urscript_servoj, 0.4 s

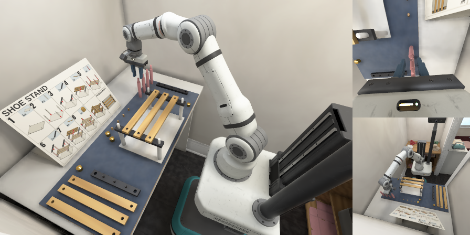R joints 24 40 72 0 68 67, 648 -259 1024, 0 0 -100, 100 -1 0, 31. Torso joints 503. Base. Camera 198 428 1572, 20 -64 -74, -93 -35 6
servoj([0.4139, 0.7009, 1.2632, -0.0018, 1.1781, 1.1701])
rq_move(183)
set_torso([0.503])
set_base([0.000, 0.000, 0.0000])

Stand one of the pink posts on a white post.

servoj([0.4137, 0.7556, 1.3255, -0.0019, 1.0610, 1.1704])
set_base([0.000, 0.000, 0.0001])
